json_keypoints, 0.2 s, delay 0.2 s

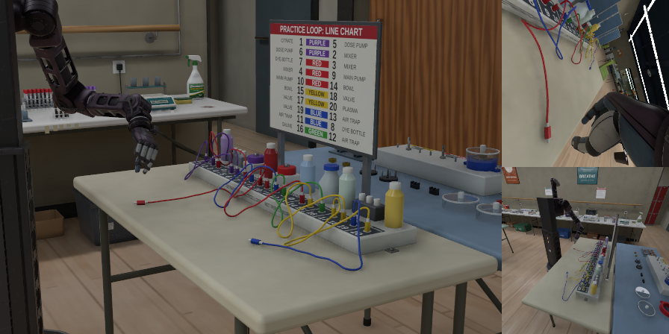R -42 -423 99, -29 32 -90, -84 -54 8, 14, tips 13 21 104, 13 57 105, 5 36 62, -8 34 55, -18 32 50. Base. Camera -1899 -425 526, 96 -16 -22, -16 -99 0
{"arm": {"points": [-7.4, -461.6, 207.4, -28.0, -413.6, 98.1, -56.2, -431.8, 100.6], "thumb": [12.9, 20.6, 104.4], "index": [12.5, 57.5, 105.5], "middle": [5.5, 36.4, 62.2], "ring": [-8.1, 33.9, 55.3], "little": [-18.1, 32.5, 49.7]}, "base": [0.0, 0.0, 0.000]}

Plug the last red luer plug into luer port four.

{"arm": {"points": [-8.7, -461.7, 206.8, -29.4, -413.7, 97.5, -57.6, -431.8, 100.1], "thumb": [12.8, 20.8, 104.4], "index": [13.0, 57.7, 105.7], "middle": [5.4, 36.4, 61.7], "ring": [-8.2, 33.8, 55.1], "little": [-17.9, 32.5, 49.5]}, "base": [16.9, 2.7, -0.051]}
